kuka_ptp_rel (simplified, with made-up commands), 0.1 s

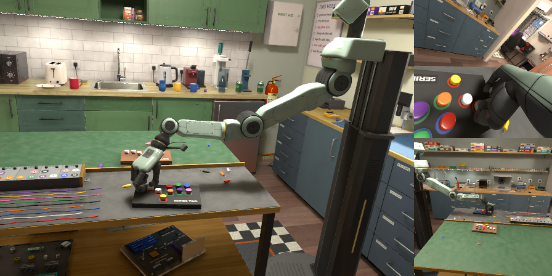R joints -13 55 38 29 -64 -49, 819 277 33, 5 5 -100, 56 82 7, 14, tips 22 34 123, 23 81 130, 8 52 89, -13 49 79. Torso joints 607. Base. Camera 613 1392 630, -1 -95 -31, -100 -1 7

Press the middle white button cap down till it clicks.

PTP_REL {A1 0.00, A2 0.04, A3 -0.08, A4 0.02, A5 0.03, A6 -0.03}
GRIP(19.2)
SET_thumb({thumb_x 0.1, thumb_y -0.9, thumb_z 1.1})
